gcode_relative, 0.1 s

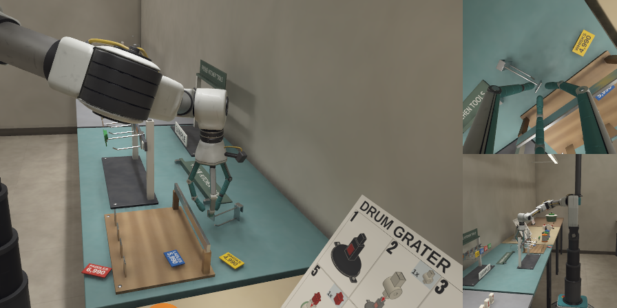R 563 -195 66, 6 2 -100, -95 -32 -6, 27, tips 0 -20 200, 17 10 199, -17 10 200. Base. Camera 241 -1043 589, 37 85 -37, 93 -37 9

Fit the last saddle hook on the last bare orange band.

G91 G1 X0.3 Y-0.4 Z-2.7 A0.0 B0.0 C0.0 S26.6
